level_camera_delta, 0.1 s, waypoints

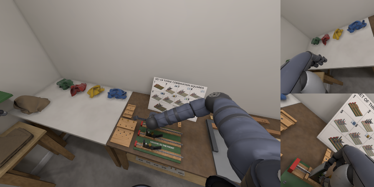R 83 673 417, 2 100 8, 27 -9 96, 10, tips 15 29 124, 15 64 125, 7 44 70, -10 40 64, -22 40 57. L -436 268 141, 0 100 0, 24 0 -97, 96, tips 15 12 123, 21 -106 124, 4 -106 125, -13 -107 122, -28 -104 102. Base. Camera 746, 0 68 74, 100 0 0

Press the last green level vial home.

R500485495498500500499t500501500i500501500m500500501r500500501l500500501 L500500500
